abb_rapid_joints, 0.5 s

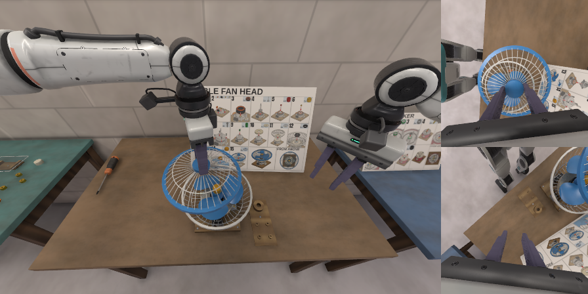R joints 87 67 -74 119 96 -103 102, 380 -300 229, 0 0 -100, 76 65 0, 41. L joints 110 19 -99 95 108 -86 -1, 435 42 250, 1 1 -100, 97 26 1, 50. Torso joints 397. Base. Camera 153 -3 572, 73 -3 -68, -4 -100 0
T_ROB_R: MoveAbsJ [87.1,67.4,-73.5,119.5,96.0,-102.6,101.8], vmax, fine, tool0;
T_ROB_R: g_MoveTo 40.6;
T_ROB_L: MoveAbsJ [110.2,18.9,-99.1,95.1,108.4,-86.5,-0.8], vmax, fine, tool0;
T_ROB_L: g_MoveTo 50.0;
Set_torso [397.2];
Set_base [0.0,0.0,0.0];

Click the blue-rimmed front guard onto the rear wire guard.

T_ROB_R: MoveAbsJ [87.1,67.5,-73.5,119.6,96.1,-102.5,101.7], vmax, fine, tool0;
T_ROB_L: MoveAbsJ [108.4,12.6,-98.6,95.6,107.2,-84.1,-1.5], vmax, fine, tool0;
T_ROB_L: g_MoveTo 40.0;
